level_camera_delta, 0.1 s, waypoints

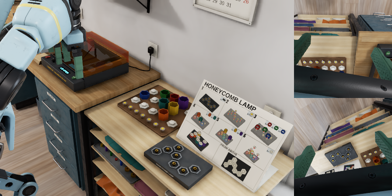R -209 427 804, 0 100 0, -49 0 87, 110. L -345 526 1075, 0 100 0, -49 0 87, 110. Base. Camera 927, 2 55 83, 100 -4 0

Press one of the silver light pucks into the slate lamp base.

R504501499500500500500 L503499500500500500500 B544473424
